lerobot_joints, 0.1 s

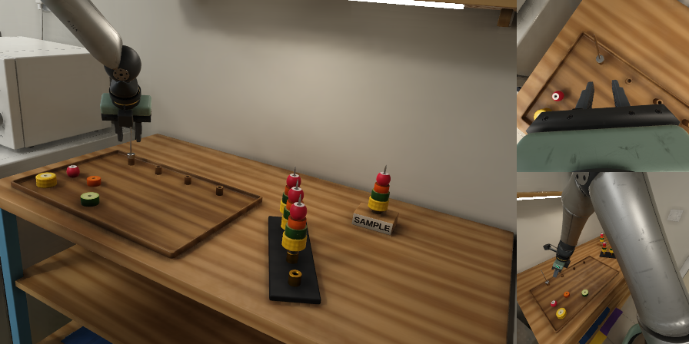R joints 4 27 -7 110 51 33 90, 600 -7 113, 38 31 -87, 63 -77 0, 33. Torso joints 534. Base. Camera -179 -795 454, 82 44 -36, 49 -86 8
{"j1.pos": 3.9, "j2.pos": 27.5, "j3.pos": -6.7, "j4.pos": 109.6, "j5.pos": 50.6, "j6.pos": 33.0, "j7.pos": 90.4, "grip.pos": 30, "t1.pos": 534.2, "forward.pos": 0.0, "left.pos": 0.0, "turn_left.pos": 0.0}

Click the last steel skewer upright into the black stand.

{"j1.pos": 1.4, "j2.pos": 30.8, "j3.pos": -6.0, "j4.pos": 106.5, "j5.pos": 51.1, "j6.pos": 31.2, "j7.pos": 92.7, "grip.pos": 30, "t1.pos": 534.2, "forward.pos": 0.0, "left.pos": -0.2, "turn_left.pos": 0.0}
